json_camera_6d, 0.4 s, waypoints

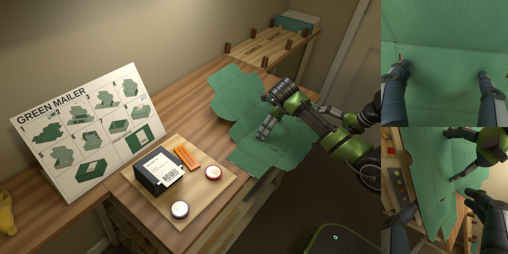R 495 -12 996, -74 1 67, -33 -88 -34, 80, tips 0 -50 145, 12 46 147, -12 46 147. L 324 1 1036, -12 67 73, 67 -49 56, 126, tips 0 75 146, 12 -74 147, -12 -75 146. Base. Camera 720, 1 -73 -68
{"right": {"position": [0.495, -0.012, 0.996], "rotation": [-0.584, 0.474, -0.659, -0.327, -0.880, -0.344], "gripper": 0.080, "thumb": [0.000, -0.050, 0.145], "index": [0.012, 0.046, 0.147], "middle": [-0.012, 0.046, 0.147]}, "left": {"position": [0.324, 0.001, 1.036], "rotation": [-0.733, -0.559, 0.388, 0.670, -0.491, 0.557], "gripper": 0.126, "thumb": [0.000, 0.075, 0.146], "index": [0.012, -0.074, 0.147], "middle": [-0.012, -0.075, 0.146]}, "base": [0.000, 0.000, 0.000]}

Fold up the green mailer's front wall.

{"right": {"position": [0.464, -0.062, 0.987], "rotation": [-0.614, 0.438, -0.657, -0.345, -0.897, -0.276], "gripper": 0.067, "thumb": [0.000, -0.045, 0.146], "index": [0.012, 0.047, 0.147], "middle": [-0.012, 0.047, 0.147]}, "left": {"position": [0.323, 0.011, 1.043], "rotation": [-0.732, -0.561, 0.387, 0.670, -0.490, 0.557], "gripper": 0.126, "thumb": [0.000, 0.076, 0.145], "index": [0.012, -0.074, 0.147], "middle": [-0.012, -0.071, 0.147]}, "base": [0.000, 0.001, 0.000]}
